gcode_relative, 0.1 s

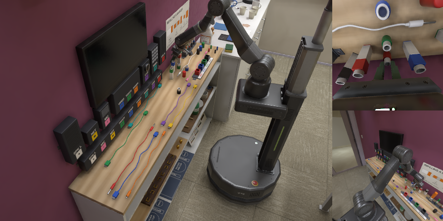R 656 -231 53, 41 -7 -91, 17 99 0, 17. Base. Camera 250 1438 1113, 19 -71 -67, -96 -26 0

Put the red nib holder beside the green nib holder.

G91 G1 X-0.1 Y-0.2 Z-2.0 A0.0 B0.0 C0.0 S14.5
